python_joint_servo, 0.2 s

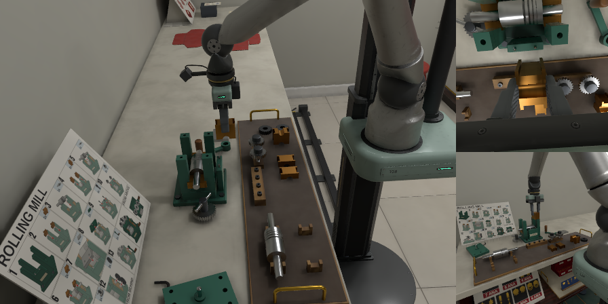R joints 47 25 -47 107 22 57 -14, 83 -470 208, 0 0 -100, -100 0 0, 33. Torso joints 513. Base. Camera 973 -439 718, -83 -3 -56, 1 100 -7
arm.servo_j([0.829, 0.440, -0.816, 1.866, 0.377, 1.001, -0.238])
arm.gripper.move(0.033)
torso.move(0.513)
base.move(0.000, 0.000, 0.000)

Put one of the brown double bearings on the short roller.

arm.servo_j([0.847, 0.541, -0.785, 1.704, 0.429, 1.075, -0.201])
arm.gripper.move(0.023)
